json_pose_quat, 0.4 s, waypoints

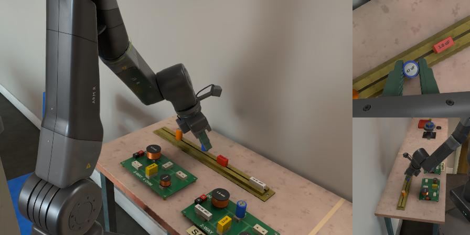R 424 -242 60, 23 -38 -90, -86 -51 0, 20. Camera -365 -304 563, 86 16 -47, 21 -98 4
{"arm": {"position": [0.424, -0.242, 0.060], "rotation": [0.110, 0.846, -0.482, 0.198], "gripper": 0.020}}

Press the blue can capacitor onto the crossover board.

{"arm": {"position": [0.400, -0.213, 0.072], "rotation": [0.062, 0.934, -0.279, 0.215], "gripper": 0.000}}
